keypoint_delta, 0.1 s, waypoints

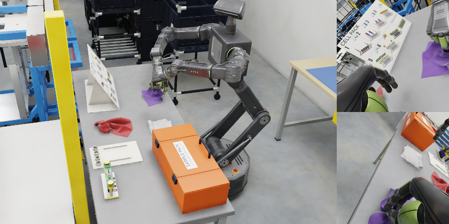R -9 1193 2095, 0 100 0, 16 1 -99, 0, tips 16 47 122, 24 53 125, 5 53 125, -10 43 56, -22 42 51. L -16 1079 1848, -3 100 3, 87 4 -50, 45, tips 15 -17 125, 24 -77 126, 7 -77 126, -10 -40 66, -22 -39 59. Base. Camera 1257, 2 55 83, 100 -3 0

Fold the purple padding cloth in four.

R509514502500499501500499501t501512495i498492497m501493497r500500499l501499501 L501500501495499501502500496t500500500i500500500m500500500r500500500l501499499 B500499500
